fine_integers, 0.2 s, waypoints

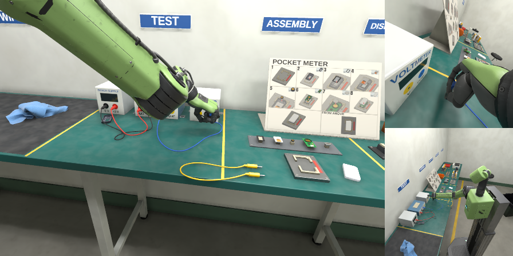R 418 -600 31, 17 -14 -98, -35 -93 7, 0, tips 17 41 106, 21 51 107, 6 45 64, -10 42 58. Base. Camera -283 -375 367, 88 -20 -44, -21 -98 3
41846,-60020,3135,29721,-5324,2887,0,1700,4083,10565,2088,5112,10669,633,4477,6412,-993,4229,5774,0,0,0

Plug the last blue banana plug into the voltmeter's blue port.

39425,-59660,3515,29197,-6377,2649,1181,1700,2683,10765,1788,6712,10769,633,4377,7312,-993,4229,6474,3,0,4
